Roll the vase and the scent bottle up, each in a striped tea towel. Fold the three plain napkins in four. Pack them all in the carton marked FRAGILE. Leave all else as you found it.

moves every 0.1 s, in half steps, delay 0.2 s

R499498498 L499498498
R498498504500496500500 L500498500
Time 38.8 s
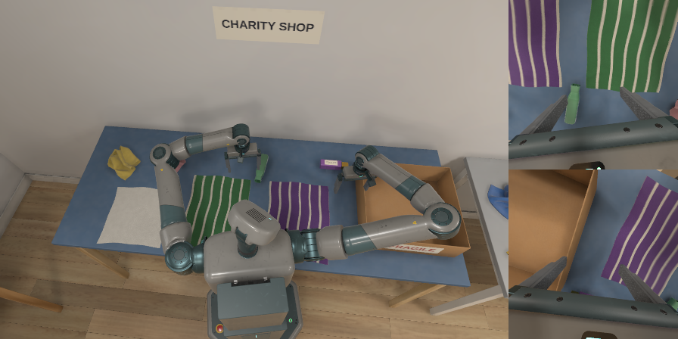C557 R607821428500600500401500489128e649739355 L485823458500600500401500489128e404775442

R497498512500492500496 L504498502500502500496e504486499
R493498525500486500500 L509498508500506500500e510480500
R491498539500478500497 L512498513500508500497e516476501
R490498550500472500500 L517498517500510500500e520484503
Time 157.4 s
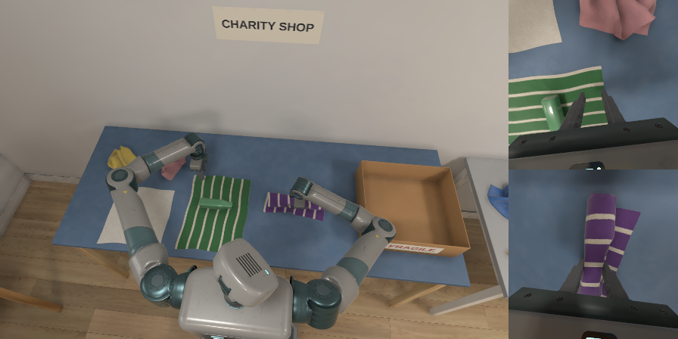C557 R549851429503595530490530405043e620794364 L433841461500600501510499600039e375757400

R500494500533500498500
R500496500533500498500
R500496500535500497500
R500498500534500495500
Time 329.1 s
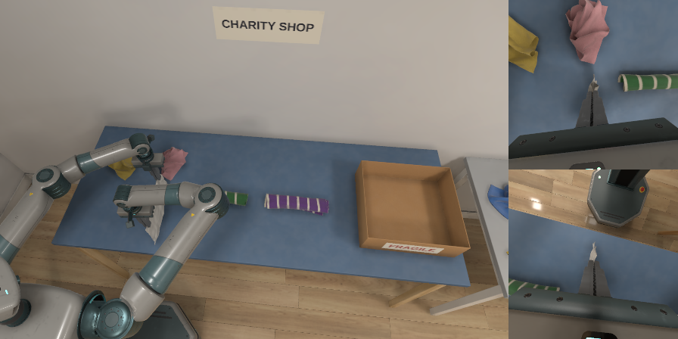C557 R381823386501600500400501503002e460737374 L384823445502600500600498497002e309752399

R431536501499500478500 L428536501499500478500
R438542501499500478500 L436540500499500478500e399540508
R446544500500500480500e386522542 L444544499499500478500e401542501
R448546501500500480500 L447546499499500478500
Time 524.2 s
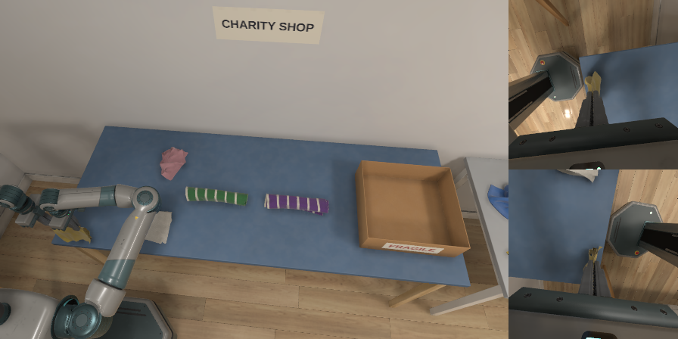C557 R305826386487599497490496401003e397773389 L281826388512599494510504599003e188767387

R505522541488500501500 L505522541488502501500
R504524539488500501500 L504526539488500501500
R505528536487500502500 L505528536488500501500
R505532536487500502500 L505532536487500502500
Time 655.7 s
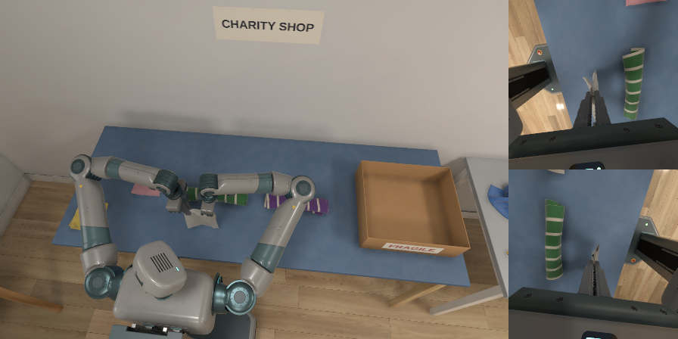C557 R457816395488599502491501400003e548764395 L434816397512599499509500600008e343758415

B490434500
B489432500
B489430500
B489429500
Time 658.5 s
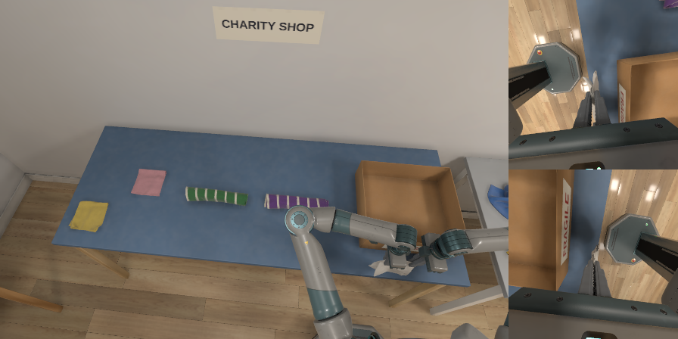C557 R658816342488599502491501400003e749764342 L635816344512599499509500600008e544758362

B494463500
B495467500
B495471500
B496474500
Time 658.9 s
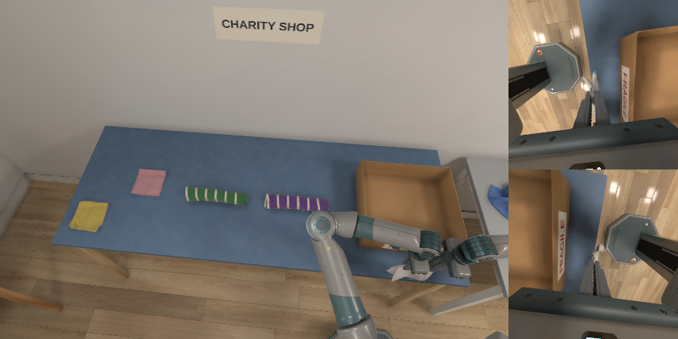C557 R672816338488599502491501400003e762764339 L649816341512599499509500600008e557758359

B497478500
B497482500
B497486500
B498490500
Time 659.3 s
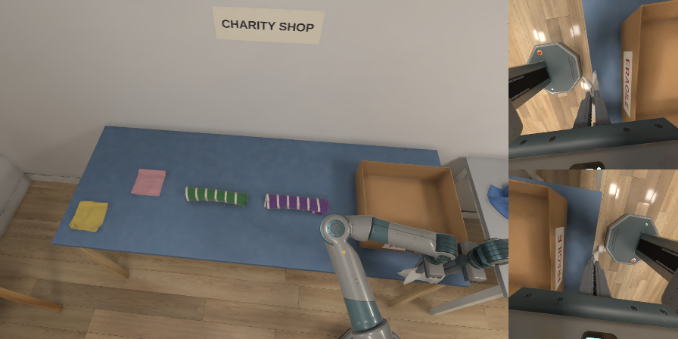C557 R684816336488599502491501400003e775764335 L661816338512599499509500600008e570758355

B499494500
hold
hold
hold
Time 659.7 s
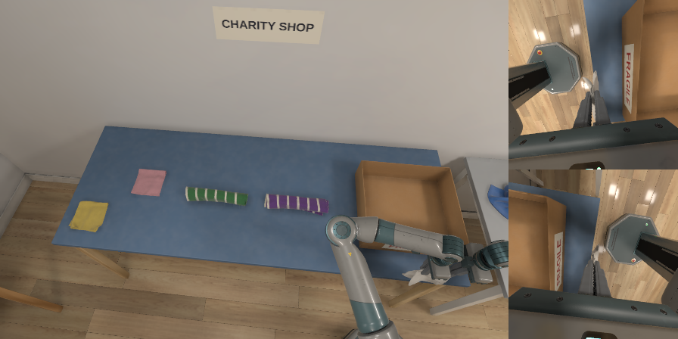C557 R687816335488599502491501400003e778764334 L663816337512599499509500600008e573758354

hold
hold
hold
hold
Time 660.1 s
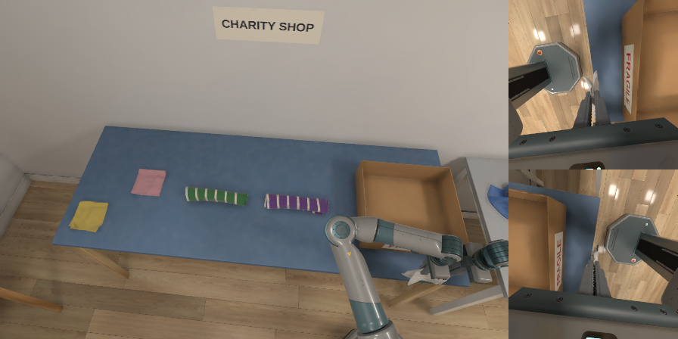C557 R686816335488599502491501400003e778764334 L663816337512599499509500600008e573758354

hold
hold
R500490497 L499490498
R500480497 L500480497
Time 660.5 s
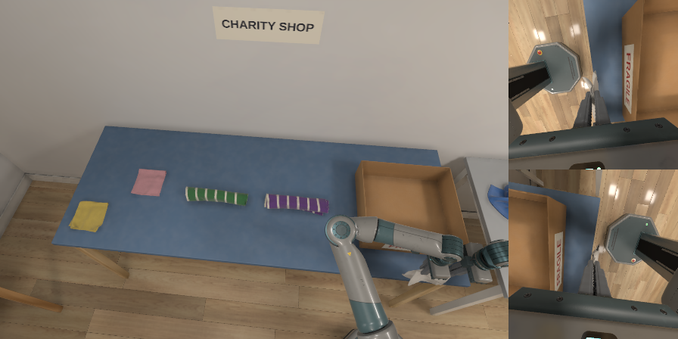C557 R686816335488599502491501400003e778764334 L663816337512599499509500600008e573758354

R500466500 L502466499
R502456499 L502456499
R503448500 L503448500
R504444502500502500500 L504444502
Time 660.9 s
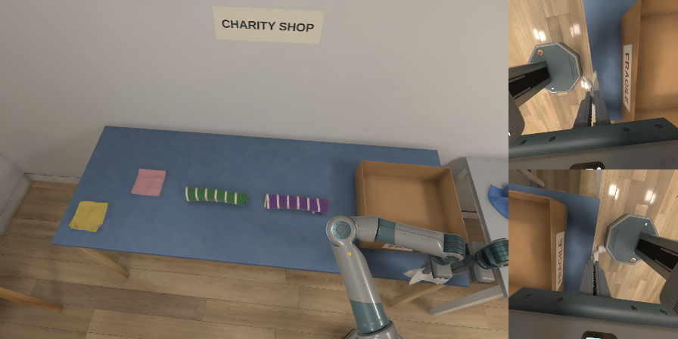C557 R686812335488599502491501400003e777761334 L663812337512599499509500600008e573755354

R505444504 L505442504
R509444506 L508442507
R512444509 L512444509
R516446511 L517448513
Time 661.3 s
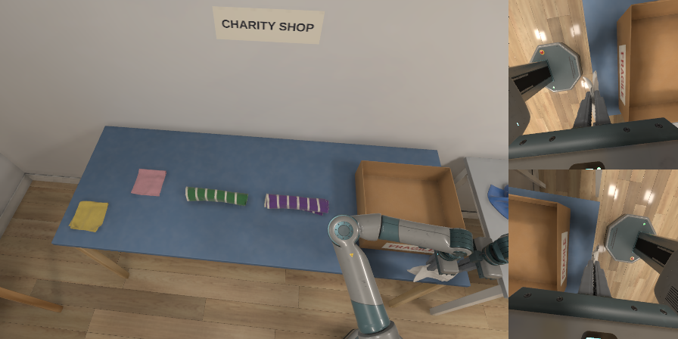C557 R687802336488599502490501400003e777755332 L664801338512599499509500600008e574749352

R518450514 L520450513
R521454515 L521454515
R518462514500500500500 L517462513
R514472509 L513472510
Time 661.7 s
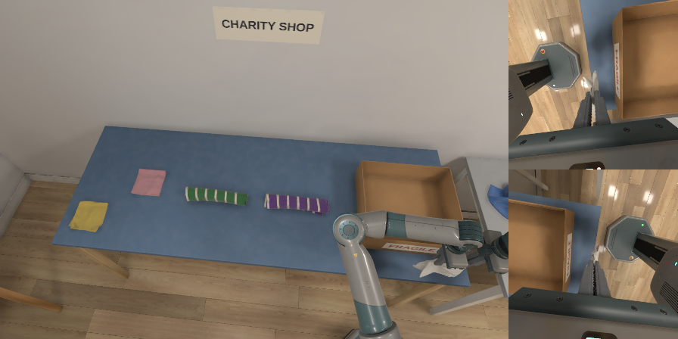C557 R690793338488599502490500400003e778752330 L667793340512599499509500600008e577746351

R508484504
L503494500
Le500496497
hold
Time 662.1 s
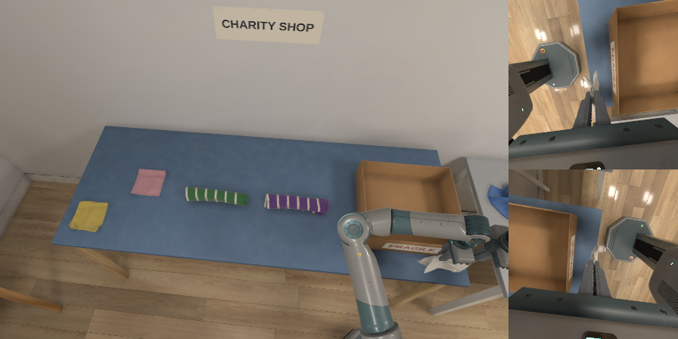C557 R693789340488599501490500400003e780751329 L669789342512599499509500600008e580743351

hold
hold
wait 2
B505499500
B515497500
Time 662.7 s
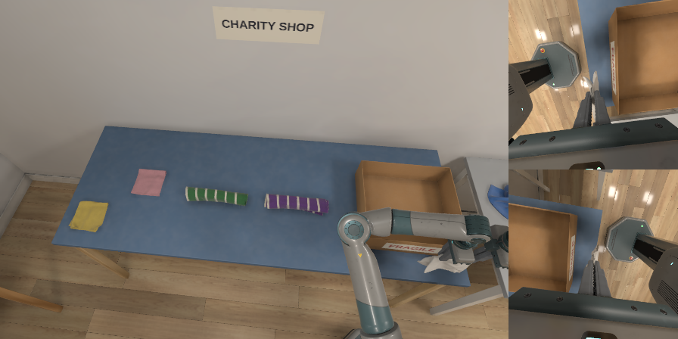C557 R693789340488599501490500400003e780751329 L669789342512599499509500600008e580742351

B527494500
B537491500
B543490499
B543490499
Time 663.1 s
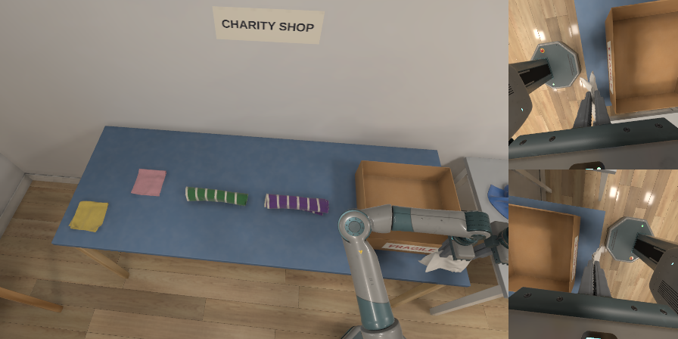C557 R695789347488599502490501400003e783751339 L672789350512599500509499600008e583743361

R500496493500500500500 B538491500
B529493500
B517497500
hold
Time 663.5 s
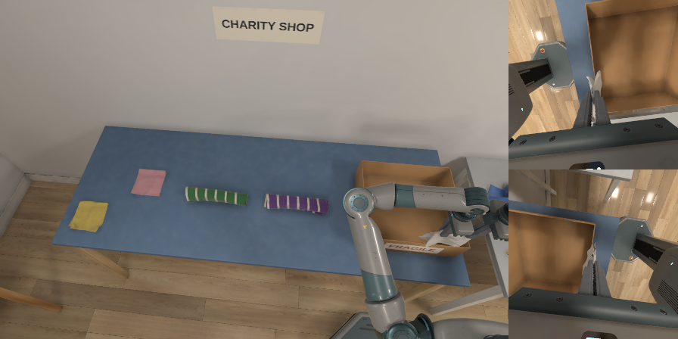C557 R702789366487599501490500400003e789751355 L678789368512599499509500600008e589742377

hold
hold
hold
hold
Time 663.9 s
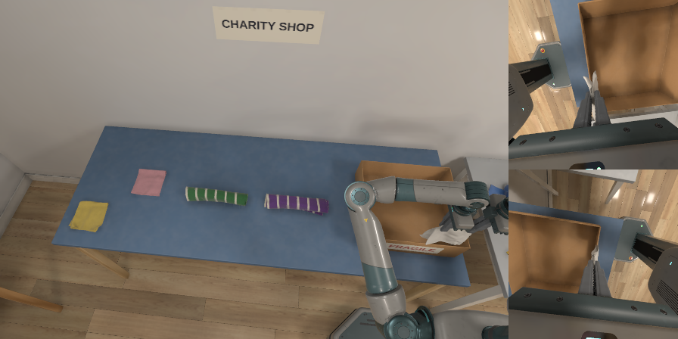C557 R702789367488599501490500400003e789750356 L679789369512599499509499600008e589742378

hold
hold
hold
hold
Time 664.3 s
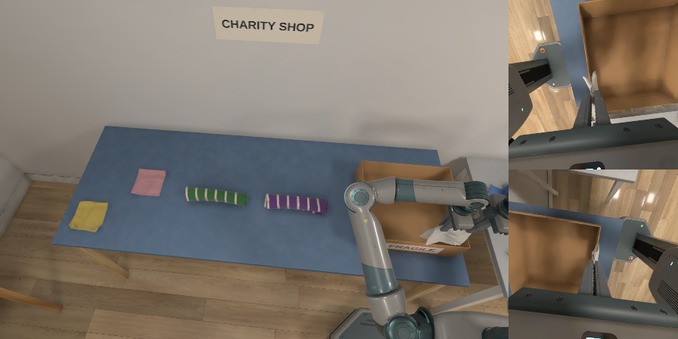C557 R702789368488599501490500400003e789751356 L679789370512599499509500600008e589743378

hold
hold
hold
hold
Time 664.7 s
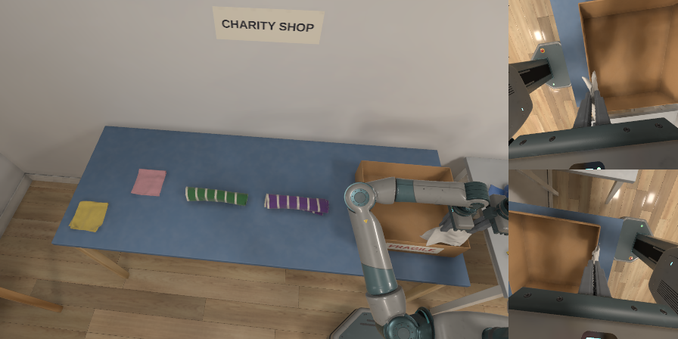C557 R702789368488599501490500400003e789751356 L679789370512599499509500600008e589742378

R505500504 L505500504
R513502510 L513502510
R523508521 L523508521
R530512527 L530512527
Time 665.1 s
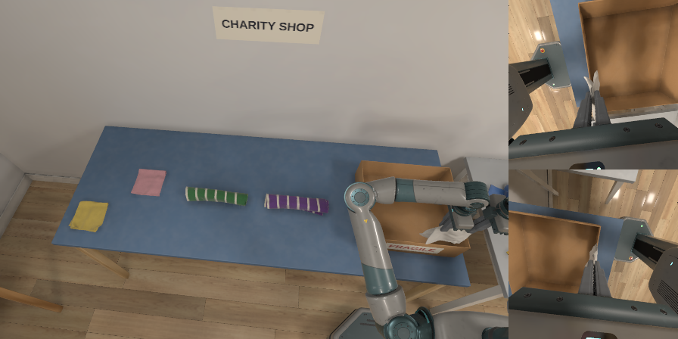C557 R702789368488599501490500400003e790751356 L679789371512599499509500600008e590743379

R530518527 L530518527
R527522523 L527524523
R517530513 L517530513
R511536504 L509534506
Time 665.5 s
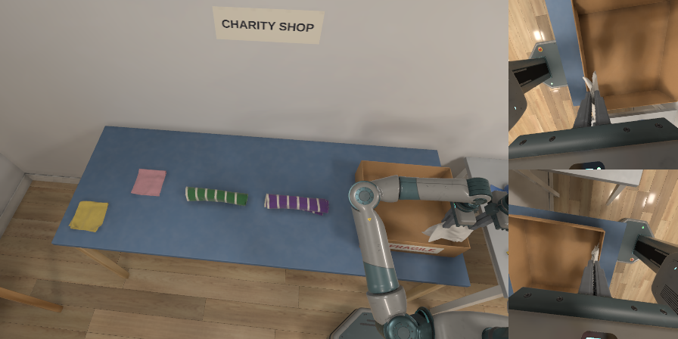C557 R707791373487599501490500400003e792754355 L684791375512599499509500600008e594744380

R506542501 L504542499
R504548499 L504548499
R502552499 L502554499
R502556499 L502556499
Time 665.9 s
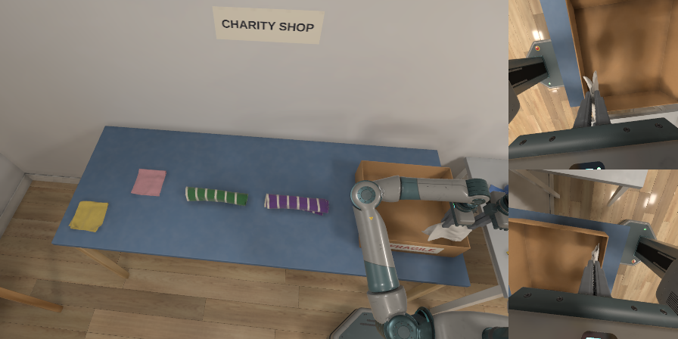C557 R710799375488599501490500400003e796761355 L687799377512599499509500600008e596750383

R499554498 L499554498e497530510
R498552497 L499550498e499528508
R499550496 L498550497e496528508
R499548496 L499550496
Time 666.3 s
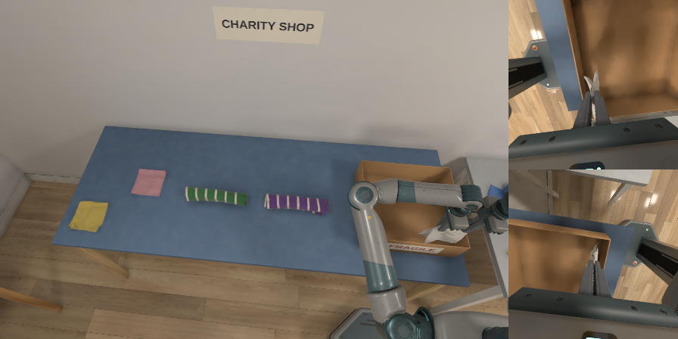C557 R710808375488599501490500400003e797766356 L687808377512599499509500600008e596754385

R499546496 L499548496
R499544496 L498542494500502500500
R499534496 L498534494
R496524495 L498524497
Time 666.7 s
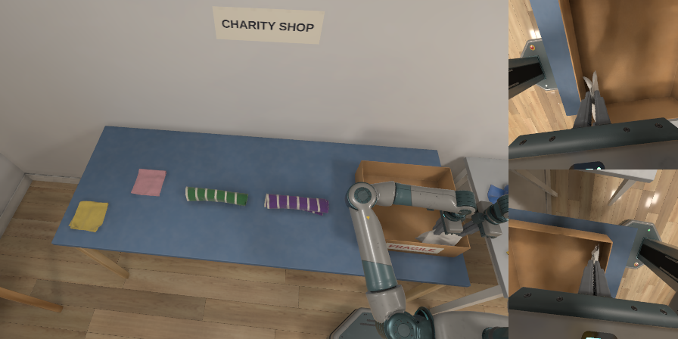C557 R710818375488599501490500400003e798773356 L687818377512599499510500600008e595760386

R498512497 L498514497
hold
hold
hold
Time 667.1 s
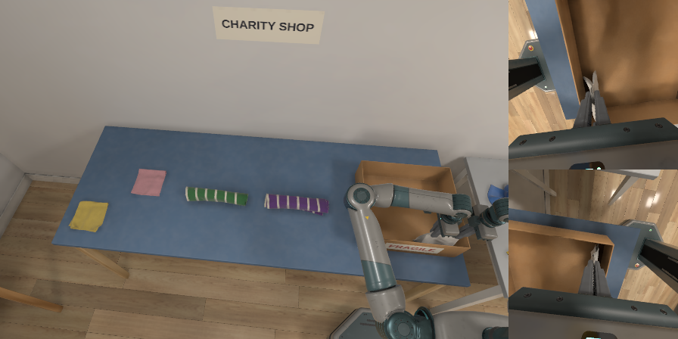C557 R710823374488599501490500400003e799775356 L687823377512599499510500599008e595762387

hold
hold
hold
hold
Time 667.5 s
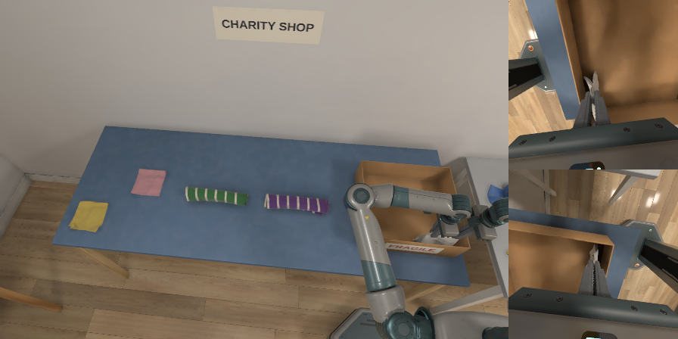C557 R710823374488599501490500400003e799775356 L687823376512599499510500599008e595762387

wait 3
R498502504 L498500504
R497506512497500500500 L498504511497498500500
R497512522494500499500 L497512522496498501500
R495516531494500499500 L495516531493500500500
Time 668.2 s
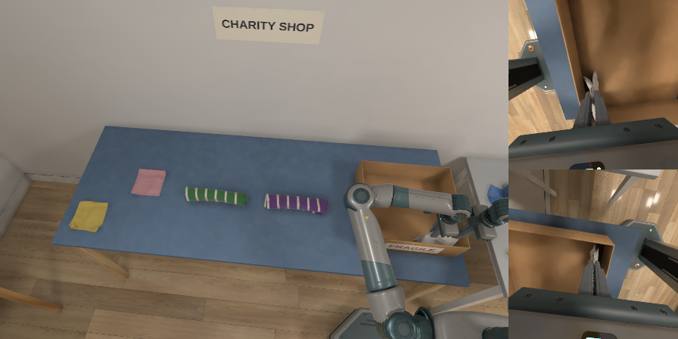C557 R710823375488599501490499400003e798775356 L687823377512599499510500600008e595763387

R496522535493500500500e490516510 L496520538493500500500
R496524538493500500500e488518511 L496524538491500502500
R497526537493500500500e488520511 L496528538491500502500
R497528537493500500500e487524512 L497528537491500502500
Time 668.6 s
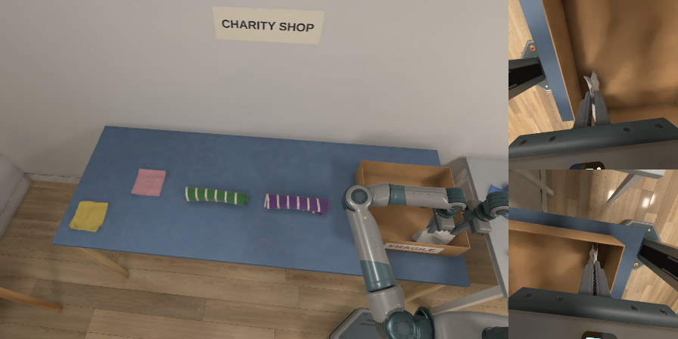C557 R709827382488599495490494401003e796778358 L686827384512599493510506599008e594767388

R499532536493500500500e484522512 L499530536493500500500
R501534534491500502500 L502534533493500500500e509532506
R504534532491500502500 L504536532491500502500e512532506
R505532531491500502500 L504534532491498502500e515528507
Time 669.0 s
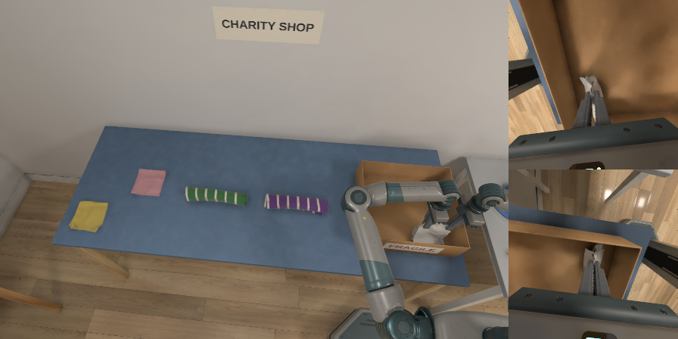C557 R709833388487599490490489401003e794782360 L686833391511599487510511599008e595773389

R505536531493500500500 L504536532491498502500e516530505
R502534533490500500500 L502534533490500500500
R502532533490500500500 L503532535490500500500
R503532535488500501500 L503530535490500500500
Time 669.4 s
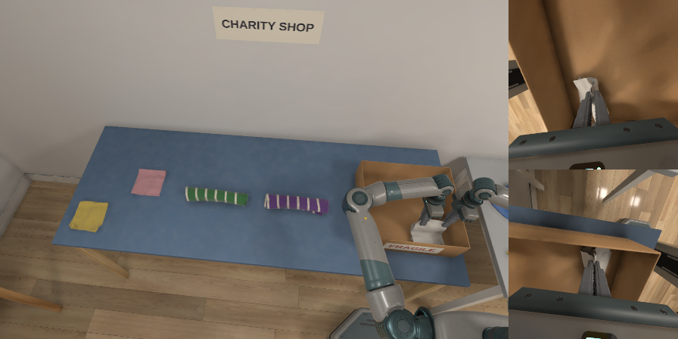C557 R710839394486598485491483402003e792784362 L687839396510598482509517598008e597777389

R503530535488500501500 L502530533488500501500
R503530535488500501500 L502530533488500501500
R503530535488500501500 L502530536488500501500
R502530533490500500500 L503530535488500501500
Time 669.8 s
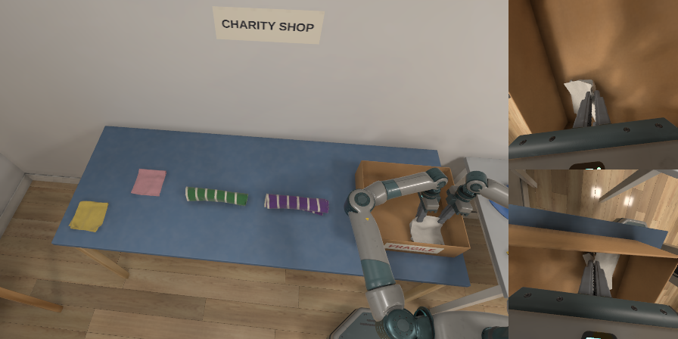C557 R711846401486596476491474404003e787790365 L688845404510596473509526596008e602783390

R502528533490500500500 L502528533491500502500
R503524530493500500500 L503524530493500500500
R502518526494500499500 L502518526496500501500
R501512519497500500500 L501512519
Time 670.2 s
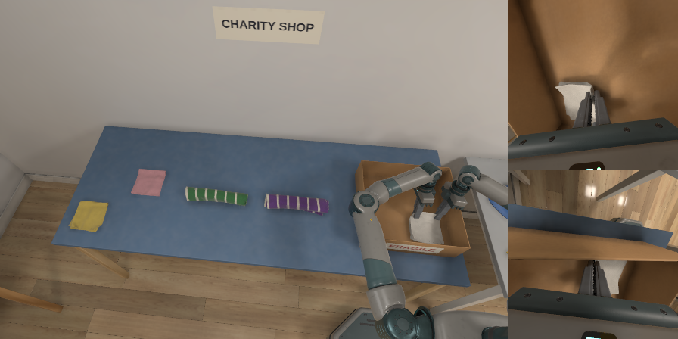C557 R711851407485594470491468406003e782793367 L688850410509594467509532594008e607787391

R500506510 L500506510
L500502503500500500500
hold
hold
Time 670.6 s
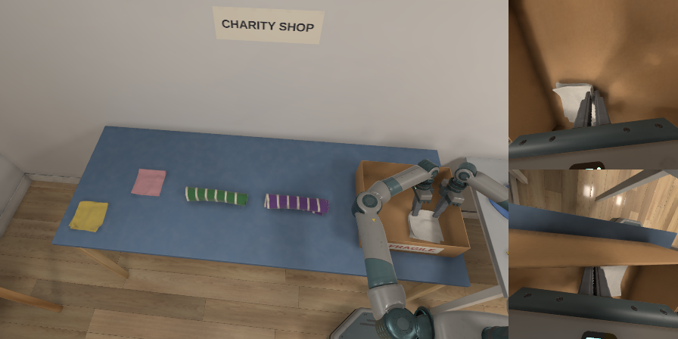C557 R712853411485593468491466406003e779794369 L689853413509593465509534594008e610789391

hold
R499498498500500500523 L499498498500500500518
hold
hold
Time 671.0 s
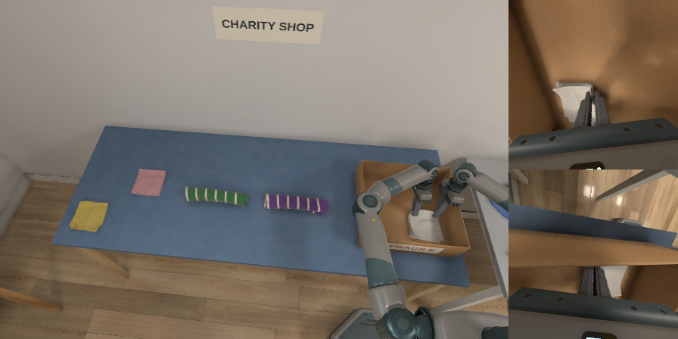C557 R712853411485594468491466406018e779794369 L689853413509593465509534593011e611789391

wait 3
R500492507 L499494508
R503486518498502501500 L499486518
R503474525500502500500 L499476526503498500500
R503462525503502500500 L499464526507498500500
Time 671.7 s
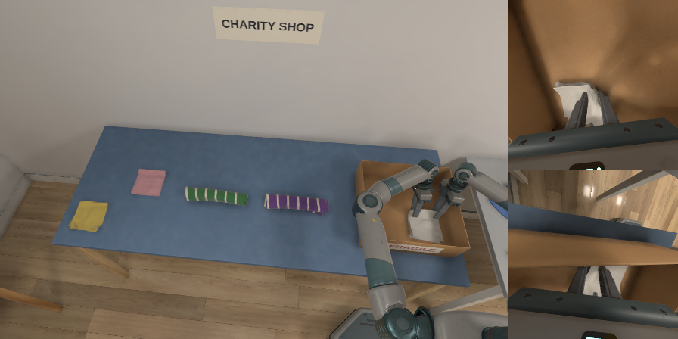C557 R712853412485593468491466406026e777794369 L689852414509593465509534593026e612789391

R500448520512500499500 L497450520512500499500e499460498
R498438514519500499503 L494438512519500499503
R495432506520500497500e514458495 L490432507520500497500
R492428503520500497503e511452494 L488428504520500497503
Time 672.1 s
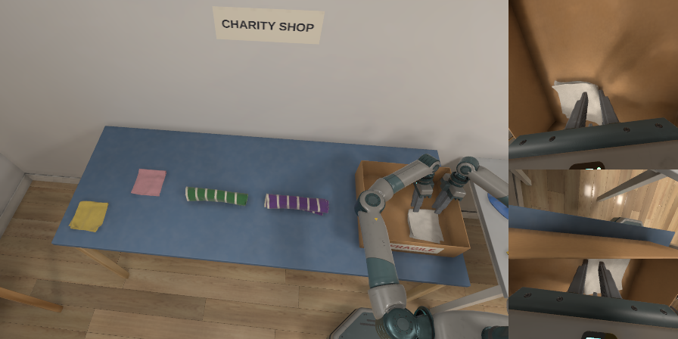C557 R712846416485594471491469405026e777789370 L689846419509595469509530595026e611782391

R490430497520500497500 L486428498519500499500
R487432490519500499500 L484432489519500499500
R486430481517500500500 L481430481516500498500
R484432475516500498504 L478432474516500498504
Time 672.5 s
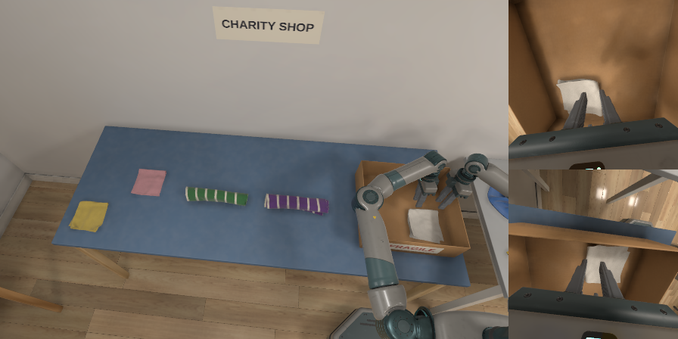C557 R711833417486598484490482402030e780781368 L687833419510598482509517598031e604773390

R480436470516500498500 L475436469516500498500
R479442465514500499500 L474442465516500498500
R477450462514500499500 L473452463513500498500
R477460459512500499504 L471460461512500499503
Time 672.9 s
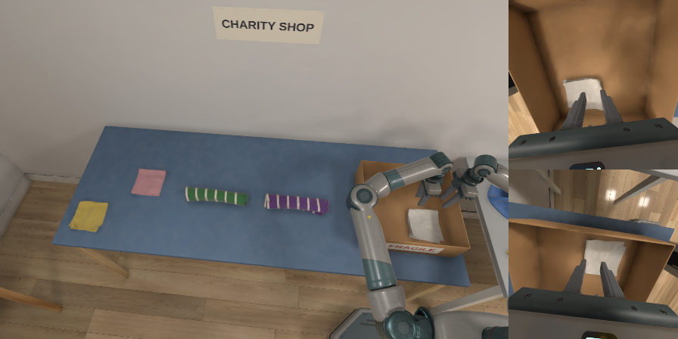C557 R708821413487599494490493401034e783774366 L683821415512599493509506599035e596766388

R476468453e504478495 L470468455
R473476450e496478498 L468474449
R472480446 L465480446
R472484446 L466484448e463490487
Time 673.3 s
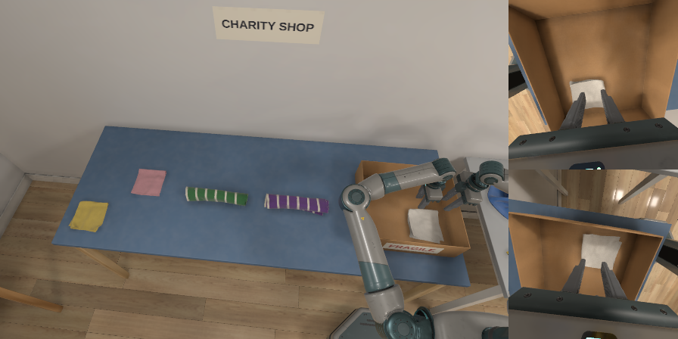C557 R704815405488599501490500401038e784769365 L678815408512599500509499600038e588762385

R476490453 L472488456e469490488
R481494464 L481494464498500501503
R489498478 L489498478
L494498489
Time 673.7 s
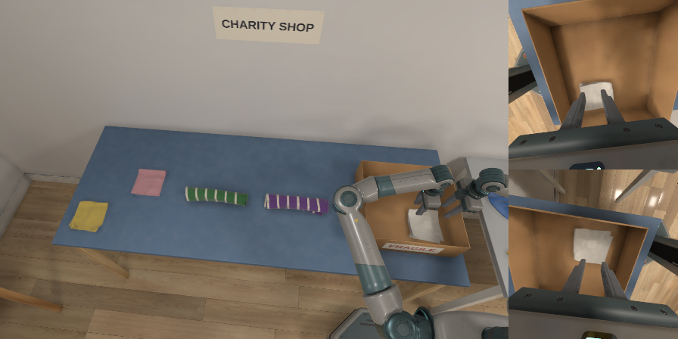C557 R699812396488599501490500401038e783767365 L672812399512599500509499600038e581760383

hold
R500498497
hold
hold
hold
